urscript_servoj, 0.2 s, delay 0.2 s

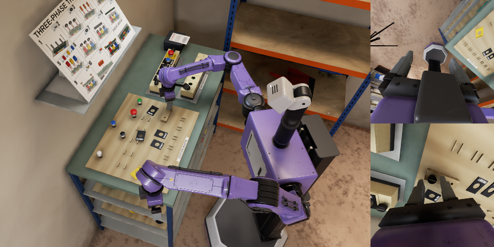R joints 83 91 100 106 -52 -113 50, 423 -480 71, 0 0 -100, -4 100 0, 40. L joints 148 5 24 61 20 -111 55, 564 160 320, 0 0 -100, 0 -100 0, 94. Torso joints 726. Base. Camera 568 611 1397, -13 -58 -81, -98 18 3
servoj([1.4402, 1.5968, 1.7501, 1.8553, -0.9065, -1.9720, 0.8643]) # right
rq_move(146) # right
servoj([2.5903, 0.0835, 0.4225, 1.0642, 0.3458, -1.9384, 0.9525]) # left
rq_move(0) # left
set_torso([0.726])
set_base([0.000, 0.000, 0.0000])

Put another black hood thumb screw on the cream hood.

servoj([1.4286, 1.5998, 1.7321, 1.8575, -0.9359, -1.9290, 0.8428]) # right
servoj([2.5896, 0.0833, 0.4226, 1.0633, 0.3461, -1.9390, 0.9527]) # left
set_base([0.000, 0.000, -0.0002])
